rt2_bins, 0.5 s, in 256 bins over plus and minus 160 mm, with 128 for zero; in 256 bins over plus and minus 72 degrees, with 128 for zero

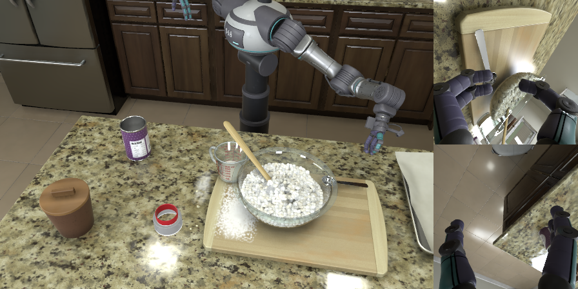R 274 -85 328, 0 0 -100, 0 100 0, 83, tips 0 -50 96, 8 49 97, -8 49 97. L 99 626 112, 66 36 -66, 41 56 72, 23, tips 0 18 84, 8 -17 85, -8 -17 85. Camera 882 1056 843, -41 -64 -65, -83 56 -3

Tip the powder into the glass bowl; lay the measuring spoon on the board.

0 128 128 128 128 128 128 0 128 128 128 128 128 128 128 128 128 124 126 141 128 128 128 183 128 128 128 128 128 128 128 128 128
